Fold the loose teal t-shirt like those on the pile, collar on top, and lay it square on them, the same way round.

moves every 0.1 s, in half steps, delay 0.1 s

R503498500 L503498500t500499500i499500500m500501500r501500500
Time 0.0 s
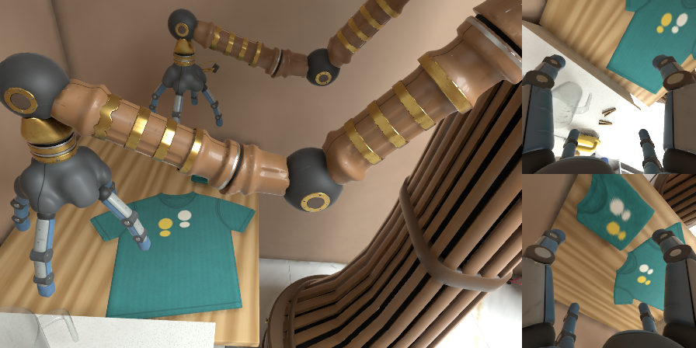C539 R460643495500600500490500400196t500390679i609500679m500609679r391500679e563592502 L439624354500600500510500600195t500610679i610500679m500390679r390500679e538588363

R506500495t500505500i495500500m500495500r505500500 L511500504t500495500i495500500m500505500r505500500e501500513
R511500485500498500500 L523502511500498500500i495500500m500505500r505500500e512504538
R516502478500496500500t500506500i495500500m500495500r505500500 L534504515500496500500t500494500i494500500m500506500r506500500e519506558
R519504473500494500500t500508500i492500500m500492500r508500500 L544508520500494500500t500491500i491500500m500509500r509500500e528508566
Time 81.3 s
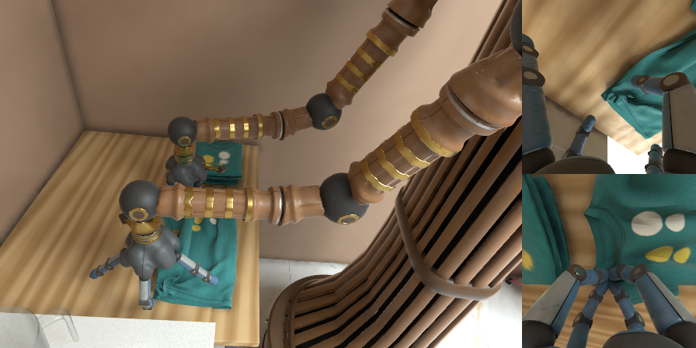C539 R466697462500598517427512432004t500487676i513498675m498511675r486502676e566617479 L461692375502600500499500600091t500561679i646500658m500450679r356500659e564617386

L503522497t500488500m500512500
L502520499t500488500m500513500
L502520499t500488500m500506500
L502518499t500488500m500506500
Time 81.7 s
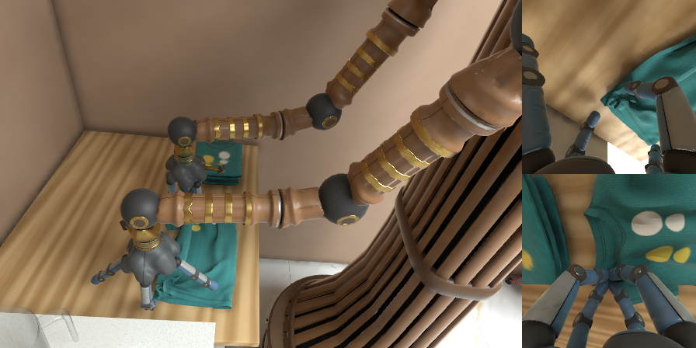C539 R466697462500598517427512432004t500487676i513498675m498511675r486502676e566617479 L461698374502600500499500600063t500546679i646500658m500464679r356500659e564617385

L502514499t500488500
L503508500t500499500m500504499r498500498
Lt500496498i498500502m500511496r500500499
Lt500496500i500500499m500501500r498500498
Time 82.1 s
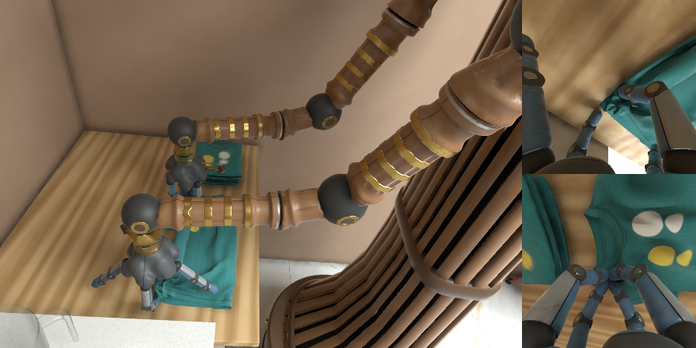C539 R466697462500598517427512432004t500487676i513498675m498511675r486502676e566617479 L461700374502600500499500600049t500538678i645500658m500469678r357500660e564617385

Lt500495499i499500500m500504499r498500498
Lt500492498i497500502m500508497r500500499
Lt500490495i495500504m500515493r504500503
Lt500493498i494500504m500510496r507500505
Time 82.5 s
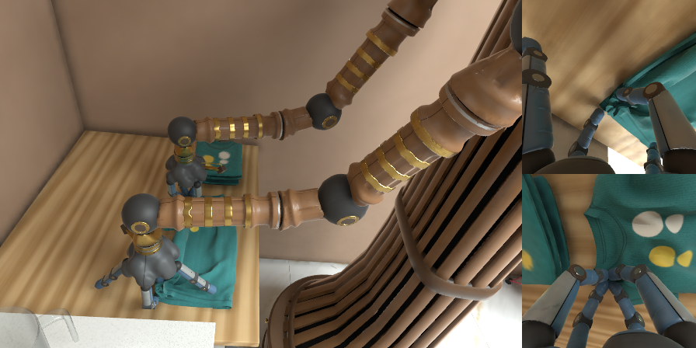C539 R466697462500598517427512432004t500487676i513498675m498511675r486502676e566617479 L461700374502600500499500600030t500529676i637500665m500479675r363500665e564617385

Lt500499500i495500504m500502500r506500504
Lt500503502i497500502m500494503
L502500499t500503502i502500498m500494504r497500498
L502504499t500503502i504500497m500495503r492500494
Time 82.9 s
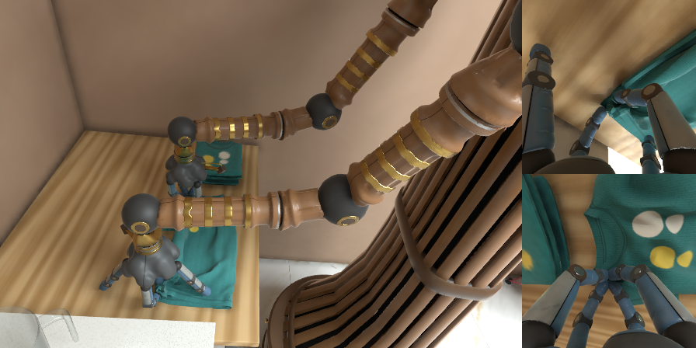C539 R466697462500598517427512432004t500487676i513498675m498511675r486502676e566617479 L461700374502600500499500600031t500529677i630500670m500478676r373500673e564617385

L503506500m500497502r490500493
L503506500i502500498m500498501r490500493
Li503500497m500498501r490500492
L503504500i504500497r492500493
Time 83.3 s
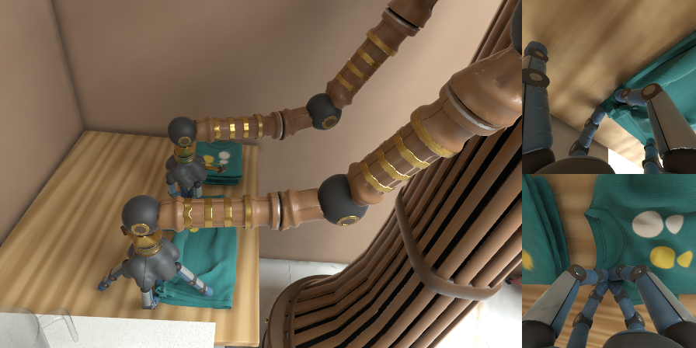C539 R466697462500598517427512432004t500487676i513498675m498511675r486502676e566617479 L461701374502600501499499600033t500529677i634500667m500475678r364500666e563617385

Li505500496r494500495
Lt500503502i504500497r498500499
Lt500503502i503500497m500498501r499500499
L504504499i508500494r496500496
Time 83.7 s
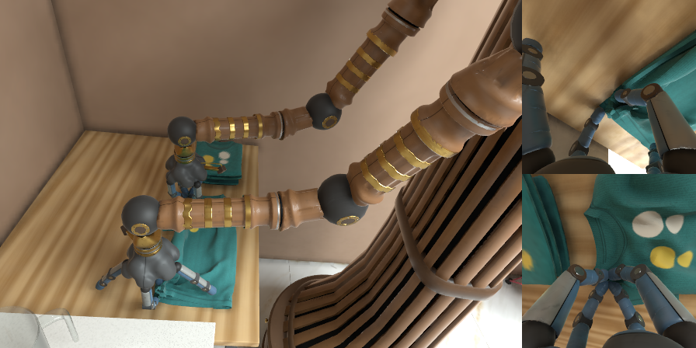C539 R466697462500598517427512432004t500487676i513498675m498511675r486502676e566617479 L461701374502600501499499600034t500528677i639500663m500474678r359500662e563617385

Lt500501502
Lt500499500i503500498m500506497r497500498
L503506500t500495498i494500505m500513494r505500504
Lt500491496i493500506m500518492r508500506
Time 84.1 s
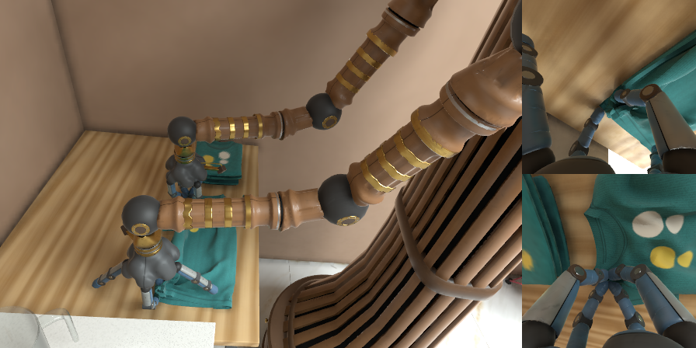C539 R466697462500598517427512432004t500487676i513498675m498511675r486502676e566617480 L461701374502600501499499600028t500526676i644500659m500479676r356500659e563617385

L503504497t500493497i492500506m500513494r508500506
Lt500495498i492500506r508500506
L504502499t500497499i492500506r508500505
L504502499i492500505m500502500r508500505
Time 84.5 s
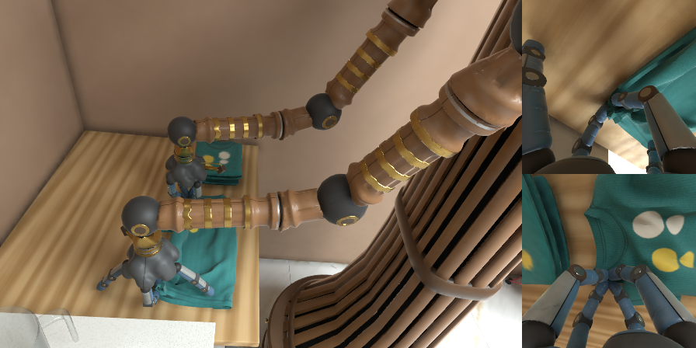C539 R466697462500598517427512432004t500487676i513498675m498511675r486502676e566617479 L461702374502600501499499600009t500519673i634500667m500491671r367500667e563617385

L504502499t500498500i492500505m500502500r508500505
Li492500505r508500505
L503504497t500498500i492500505m500502499r508500505
L503504497t500498500i493500504m500503499r509500504
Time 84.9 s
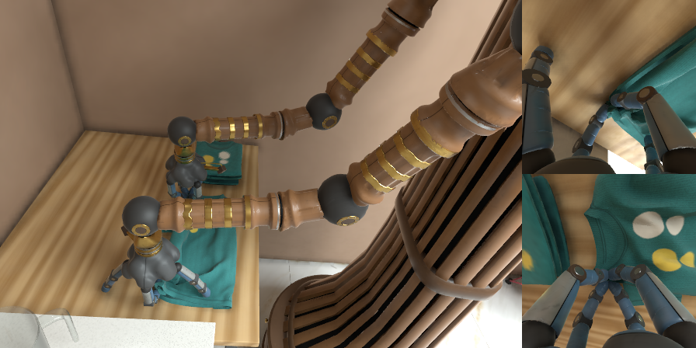C539 R466697462500598517427512432004t500487676i513498675m498511675r486502676e566617479 L461702374502600501499499600005t500517673i624500673m500492671r377500673e563617385

Lt500498500i496500502r508500504
Lt500498500i498500501
Li498500501m500503499
Lt500498500
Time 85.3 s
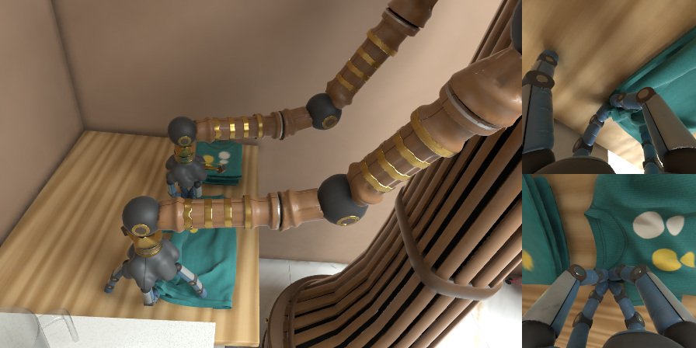C539 R466697462500599517427512432004t500487676i513498675m498511675r486502676e566617479 L461702374502600501499499600003t500516674i619500676m500493671r384500677e563617385

Lt500497500
Li499500500m500503499
Lt500497499m500504498
L503506497t500497499i499500500m500505498
Li497500501
hold
L505504496t500497499
hold
L503504497m500505497
Lt500496498
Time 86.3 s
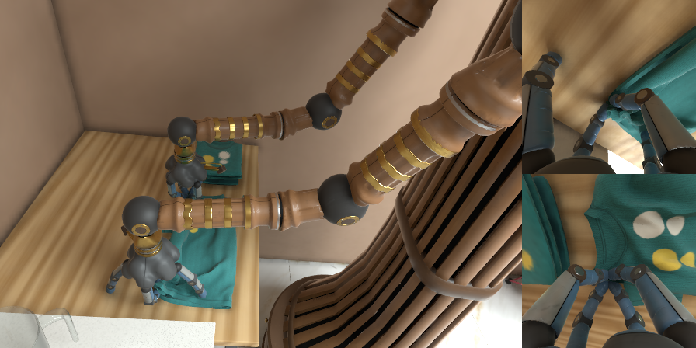C539 R466697462500598517427512432004t500487676i513498675m498511675r486502676e566617479 L461701374502600501499499600002t500515674i616500677m500493672r384500677e563617385

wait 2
R500496500500498500500 L504498499
R499494498 L504490499500498500500
R499492498500496500500 L503484500498498501500
R497490500 L501478502498498501500
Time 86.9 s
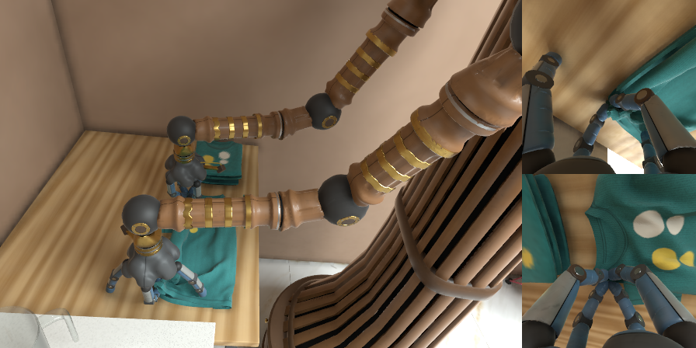C539 R466696462500599517429512431004t500487676i513498675m498511675r486502676e566617480 L461700374501600500498500600003t500515675i616500677m500493672r384500677e564618385

R496488501500496500500 L501474502
R494488500500496500500 L501472502
R494486500500496500500 L500468500498498501500
R492484499500496500500 L498466501
